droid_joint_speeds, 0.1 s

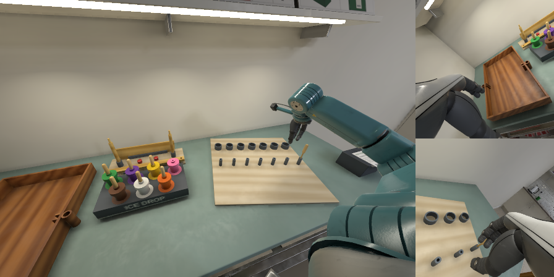R joints 141 105 -111 108 -132 108 -99, 336 -649 180, 0 1 -100, 1 -100 -1, 31, tips 15 24 125, 24 70 126, 6 70 126. L joints 36 87 20 126 92 -99 35, 388 391 315, 0 0 -100, -100 0 0, 96, tips 15 12 123, 21 -106 124, 4 -106 125. Torso joints 229. Base. Head -38 33. Camera 171 -55 503, 66 -52 -54, -62 -79 0

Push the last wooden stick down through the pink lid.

[-0.20, 0.14, 0.21, -0.59, -0.22, -0.39, -0.34, 0.68, 0.000, 0.000, 0.000, 0.000, 0.000, 0.000, 0.000, 0.000, 0.000, 0.01, -0.02, 0.01, 0.00, 0.00, -0.02, 0.00, 0.00, 0.000, 0.000, 0.000, 0.000, 0.000, 0.000, 0.000, 0.000, 0.000, 0.000, 0.000, 0.000, 0.00, 0.00, 0.00]
